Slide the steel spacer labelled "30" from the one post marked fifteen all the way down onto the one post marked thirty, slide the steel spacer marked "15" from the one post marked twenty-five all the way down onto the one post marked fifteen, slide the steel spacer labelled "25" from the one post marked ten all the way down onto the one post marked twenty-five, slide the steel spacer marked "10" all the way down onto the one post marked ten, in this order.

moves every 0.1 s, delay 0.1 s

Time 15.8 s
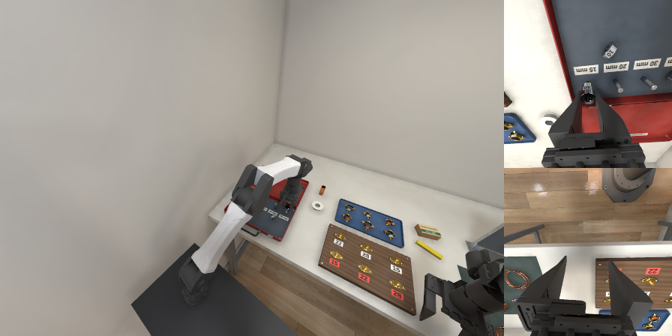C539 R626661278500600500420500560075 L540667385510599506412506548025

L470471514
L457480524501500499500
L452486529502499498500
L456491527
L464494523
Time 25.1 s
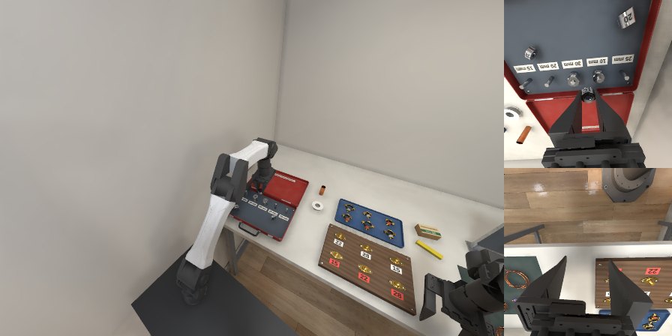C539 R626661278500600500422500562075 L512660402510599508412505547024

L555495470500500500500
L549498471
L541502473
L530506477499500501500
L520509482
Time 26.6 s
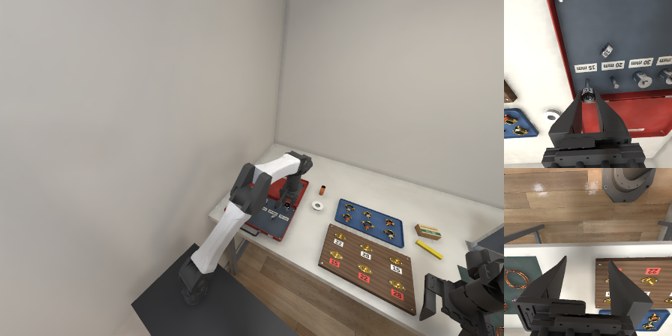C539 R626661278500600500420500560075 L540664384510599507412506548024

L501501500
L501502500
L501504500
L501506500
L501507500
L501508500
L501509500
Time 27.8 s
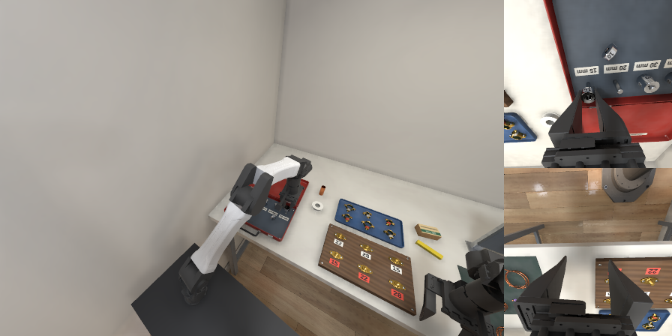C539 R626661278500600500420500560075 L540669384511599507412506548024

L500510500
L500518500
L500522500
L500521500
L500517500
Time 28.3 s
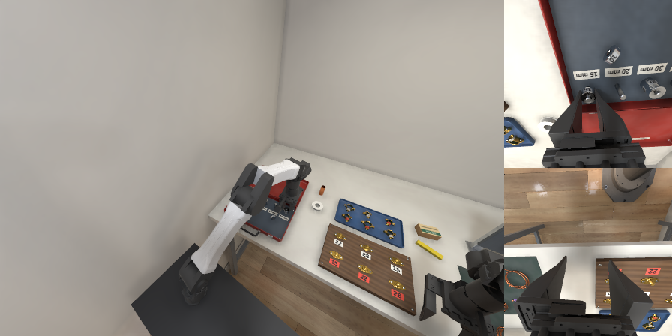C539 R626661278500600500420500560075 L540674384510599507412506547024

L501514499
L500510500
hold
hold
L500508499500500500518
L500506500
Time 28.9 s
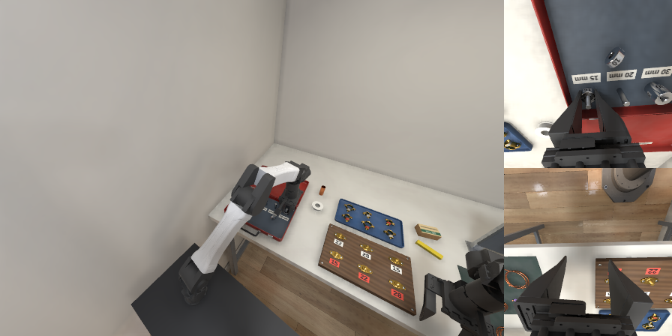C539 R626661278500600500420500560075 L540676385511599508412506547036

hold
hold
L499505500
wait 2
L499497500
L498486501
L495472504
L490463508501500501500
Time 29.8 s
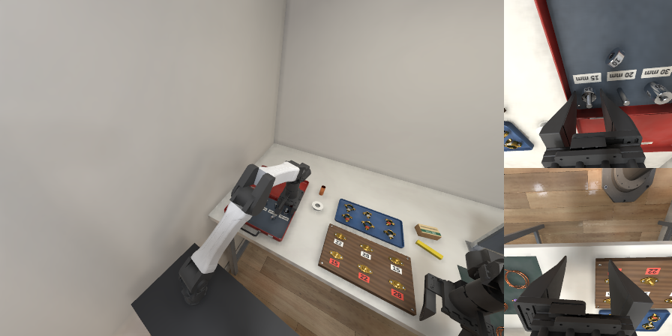C539 R626661278500600500420500560075 L540674384511599506412506547042

L475466518
L460477527
L449486534
L444492534
L444495532501500499500
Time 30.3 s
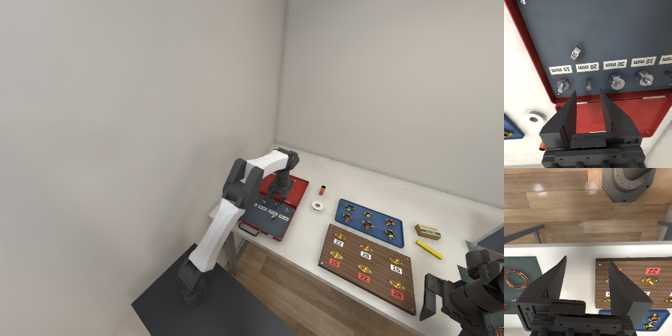C539 R626661278500600500420500560075 L526665393510599508412505547042

L448497530
L455502525
L464508521
L476518514501500500500
L487526509
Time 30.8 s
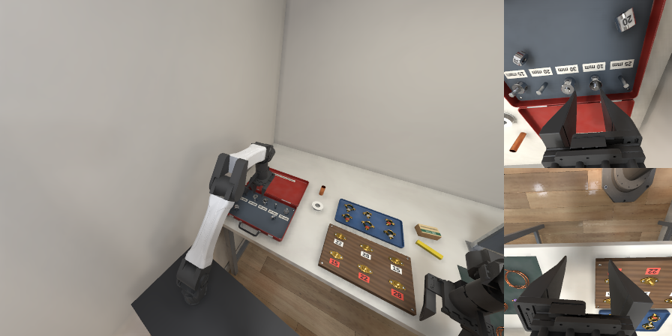C539 R626661278500600500420500560075 L506666405510599508412505547042

L494529503
L497526500
L499517498
hold
hold
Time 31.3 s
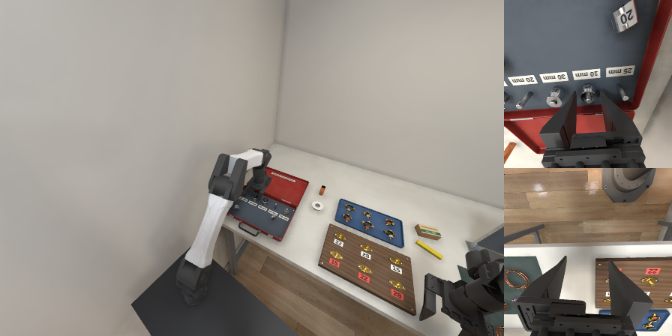C539 R626661278500600500420500560075 L504674406510599510412505547042

hold
L499504499499500500495
hold
L500504499499501500495
hold
L499504499499500500495
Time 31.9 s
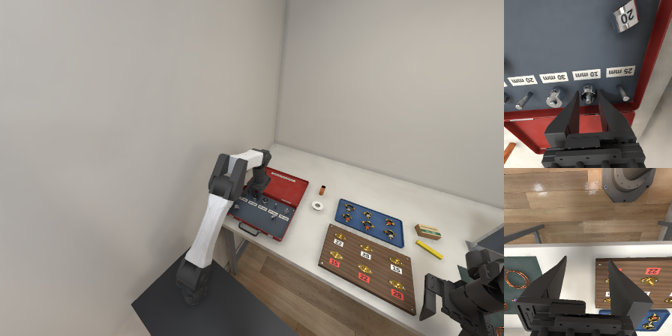C539 R626661278500600500420500560075 L504674406511599509412505547032

hold
L499503499499500500495
hold
L501503498499500500495
hold
L499502499
L499496500
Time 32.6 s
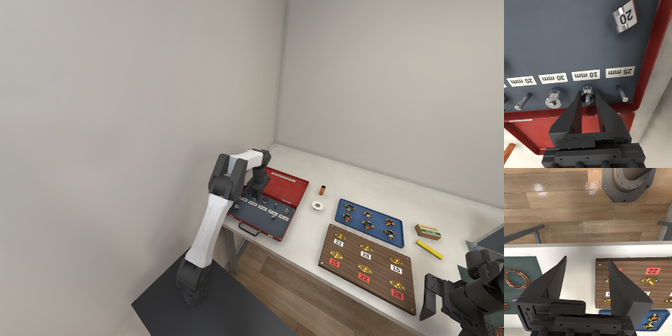C539 R626661278500600500420500560075 L504674406510599509412505547024

L500488499
L500478500
L499471500
L497464502500500500500
L493460505
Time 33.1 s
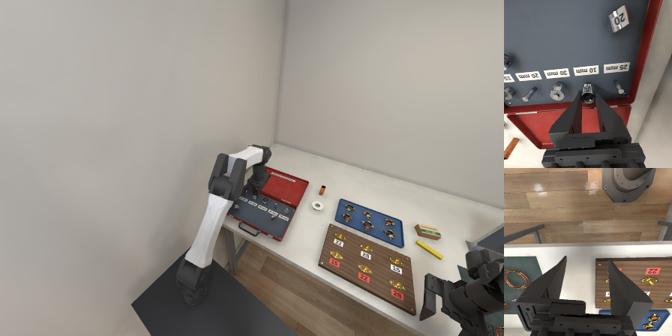C539 R626661278500600500420500560075 L503668406510599508412505547024

L482465512502500499500
L471475519
L469490518502499500500
L475500513
L485508507
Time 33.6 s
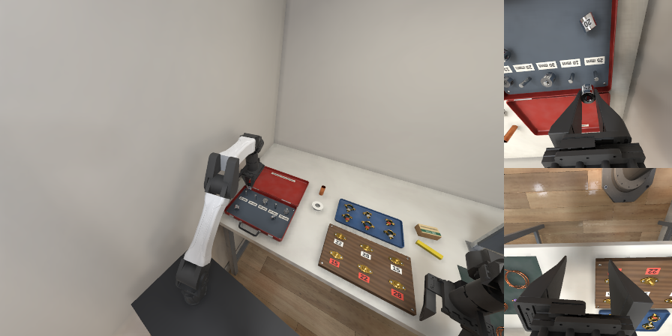C539 R626661278500600500420500560075 L494658412510599510412504547024

L492513504
L495514502
L498512500
L499507500
hold
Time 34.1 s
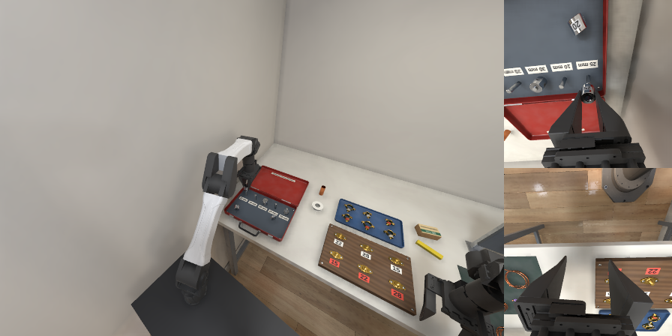C539 R626661278500600500420500560075 L492662413510599511412504547024

hold
L499502500
hold
L499502500
hold
L498502501
L498503502
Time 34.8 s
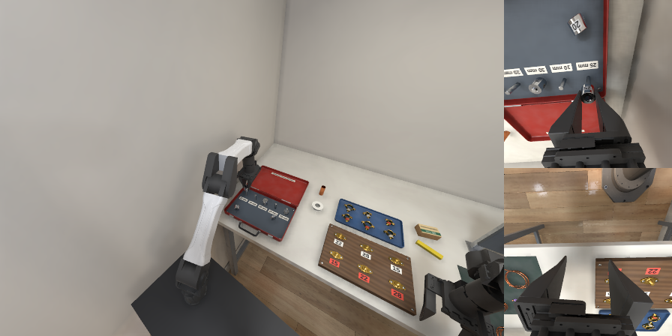C539 R626661278500600500420500560075 L492663413510599510412504547024

L498504501
L499506501
L499508501
L499509501
L500510501
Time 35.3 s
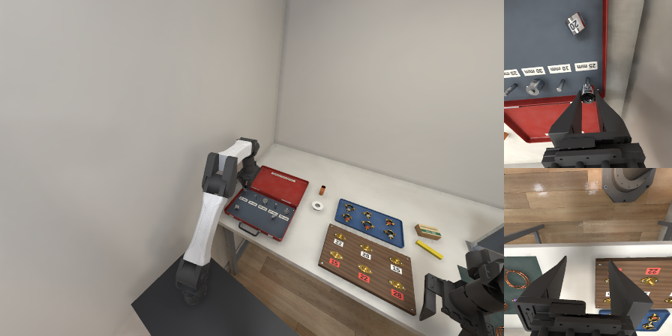C539 R626661278500600500420500560075 L491665413510599510412504547024

L500510501
L499508501
hold
hold
hold
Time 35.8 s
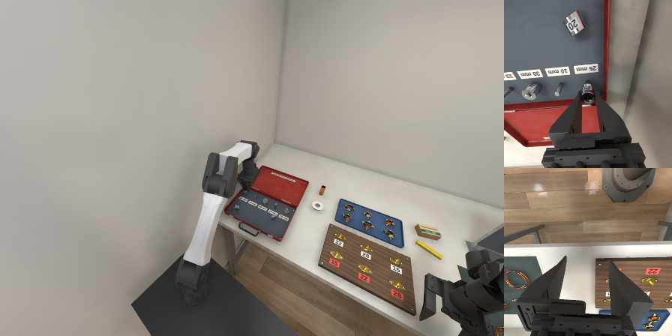C539 R626661278500600500420500560075 L491668413510599510412504547024

L499508501
L499515501
L500519501
L500518501
L499515501
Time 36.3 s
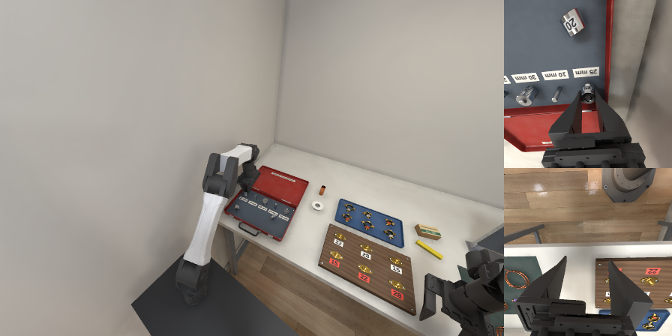C539 R626661278500600500420500560075 L491673413510599510412504547024

L499511501
hold
hold
L500505500500500499518
L500504500
L500503501500500500500
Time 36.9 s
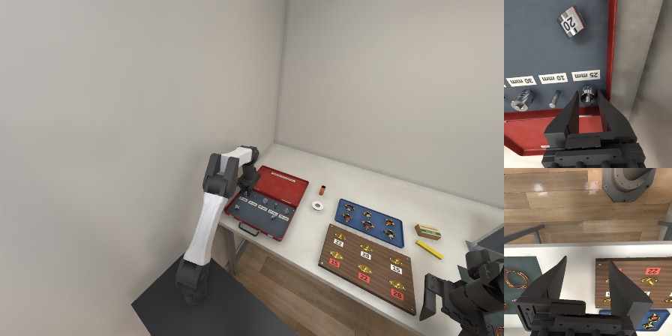C539 R626661278500600500420500560075 L491674413511599510412505547042

L500503501
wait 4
L500494501
L500484500
L502473496499497500500
L507466491498493500500
L515470482497487500500
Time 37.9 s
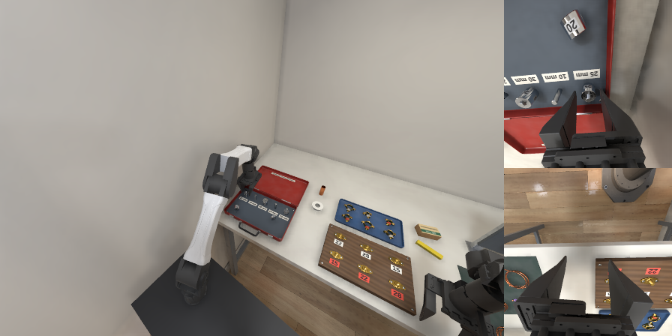C539 R626661278500600500420500560075 L492671412510599509412505547042

L524479474496483500497
L530488470495480501500
L531494467493479501500
L530497466493478501500
L529497464493478501500
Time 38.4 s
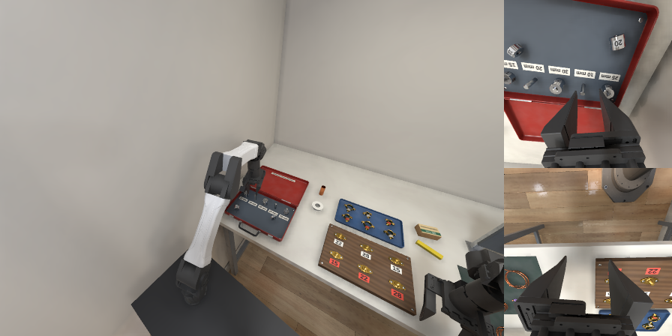C539 R626661278500600500420500560075 L501664402508600504403507523039

L530497463492478501500
L531497463493479501497
L532497464493479501500
L532498463493479501500
L529502467493480500500
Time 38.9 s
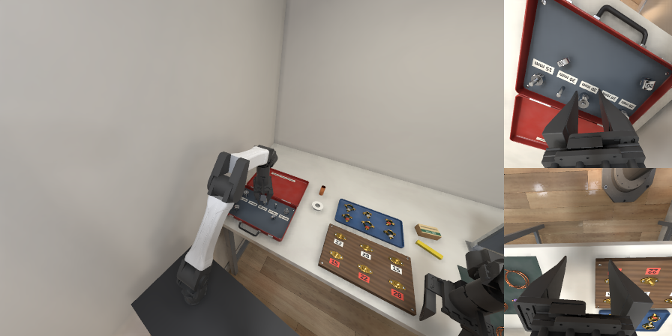C539 R626661278500600500420500560075 L514663387507600495401506490036

L524507472494483500500
L516511481496489500500
L509512490
L505508496500498500500
hold
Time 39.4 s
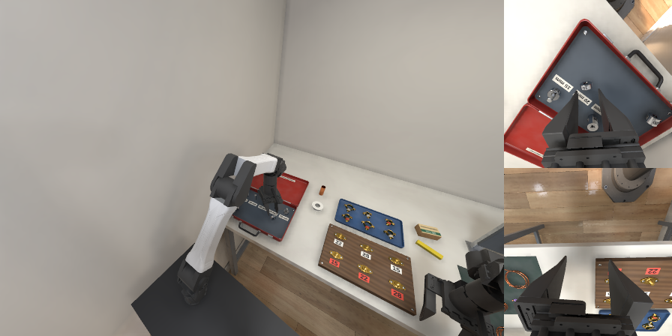C539 R626661278500600500420500560075 L523667376508599488405504469036

hold
hold
L501505498500498500500
L502510498500496500500
L502513498
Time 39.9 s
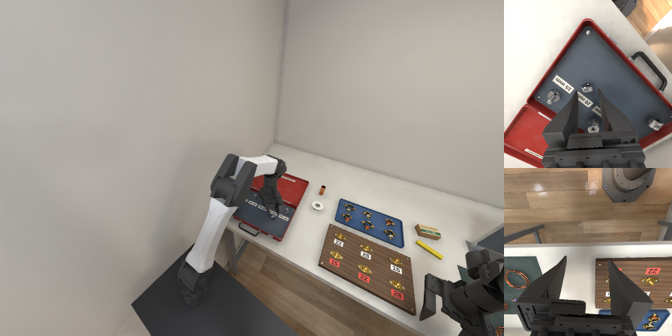C539 R626661278500600500420500560075 L524669376508599489406504467036

L502512499500497500500
L501512500
L501512499
L501510497
L500507498499500501500
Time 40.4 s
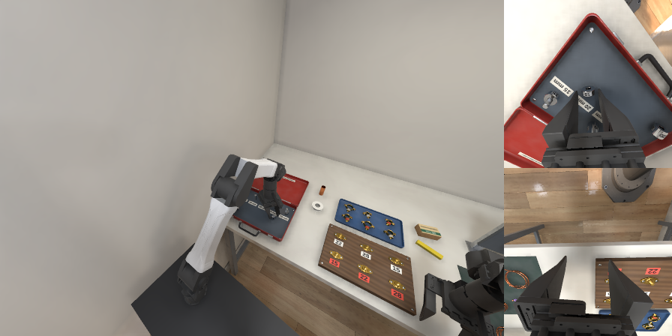C539 R626661278500600500420500560075 L524673376509599490407504464036

hold
L500504499499500501495
hold
L501501500500500500495
L501501500
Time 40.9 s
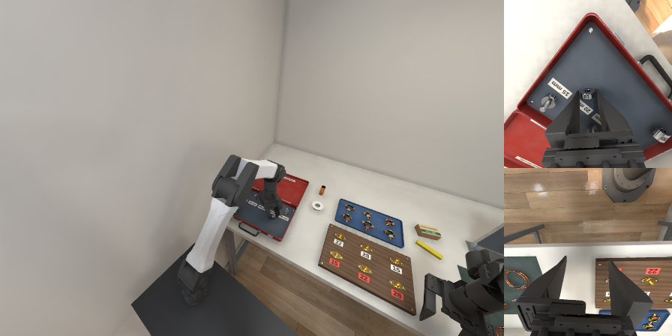C539 R626661278500600500420500560075 L524674376508599489407503464027

L501501499500500500495
hold
L501502498500500500495
hold
L500501499
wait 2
L500498499503500502500
L500494499507500503500
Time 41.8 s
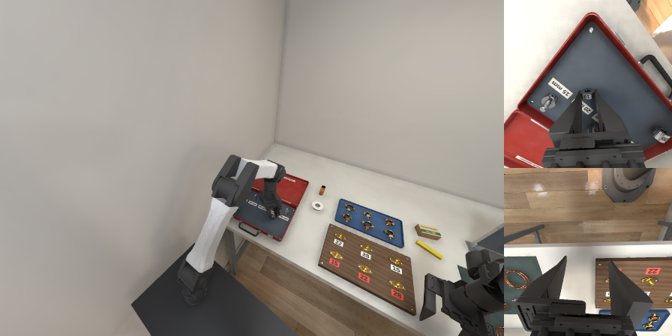C539 R626661278500600500420500560075 L524674376508599490407504464024

L500494499513501504500
L500495500517501505500
L500496501520501506500
L500497502521500507500
L500498501521500507500
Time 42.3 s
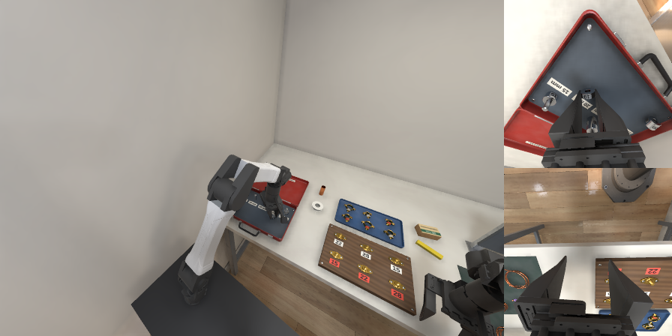C539 R626661278500600500420500560075 L524673376500599510406504466024

L500498501521500506500
L500499501521501506500
L500498501521501506500
L500498501521501507500
L500498500521500507500
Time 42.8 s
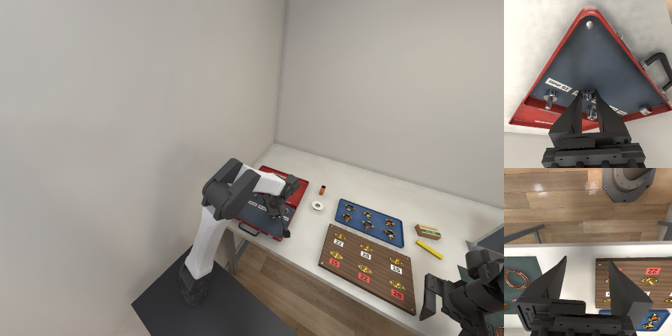C539 R626661278500600500420500560075 L524673376491591540405504468024

L500500500521500507500
L500501500520500506500
L501503501516501504500
L501505500511501502510
L501503501506500501500
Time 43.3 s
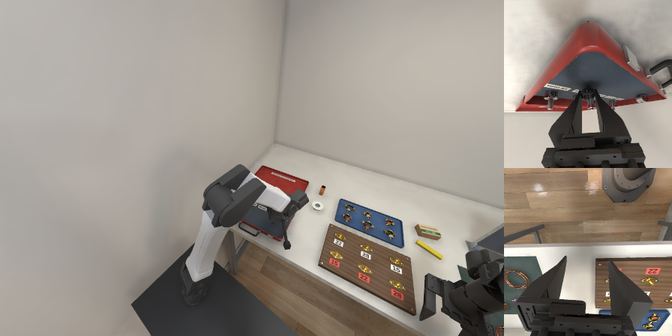C539 R626661278500600500420500560075 L524675376483576563405504470024

hold
hold
L501501500500500499500
L501502500496500498500
L502502499490501497500
L502501499485501495500
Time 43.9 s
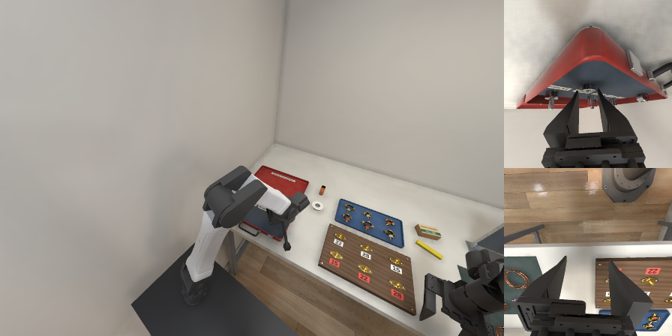C539 R626661278500600500420500560075 L524675376483575564405504470034

L502500501482500494500
L501500500481500494500
L501500499480500494500
L500500498480500494500
L500500498480500494500
